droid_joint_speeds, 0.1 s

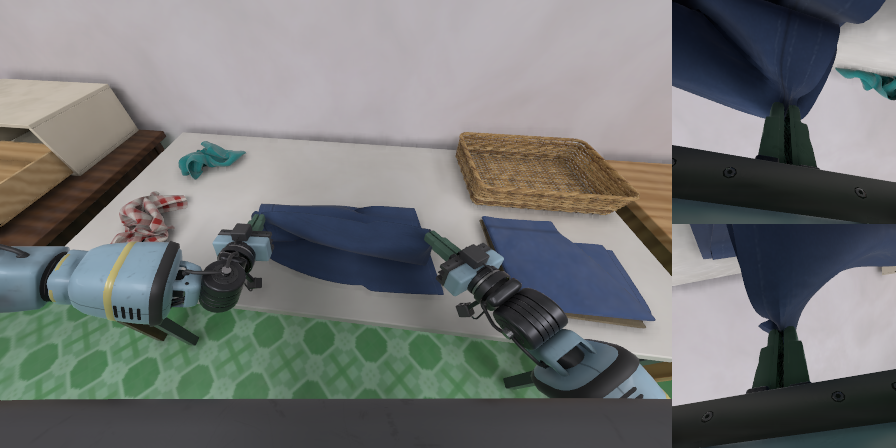R joints 20 42 -16 128 -164 24 -158, 503 -212 123, 88 44 -17, -45 89 0, 3. L joints 103 44 -116 116 -19 -73 113, 581 192 95, 97 -5 -25, 5 100 1, 3. Torso joints 401. Base. Head 0 50. Camera 193 0 541, 64 0 -77, 0 -100 0

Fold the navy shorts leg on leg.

[-0.16, 0.05, 0.02, 0.09, -0.02, 0.12, 0.01, 1.00, -0.02, 0.03, 0.00, 0.06, 0.09, 0.02, -0.04, 0.99, 0.000, 0.000, 0.000, 0.00, 0.00, 0.00]
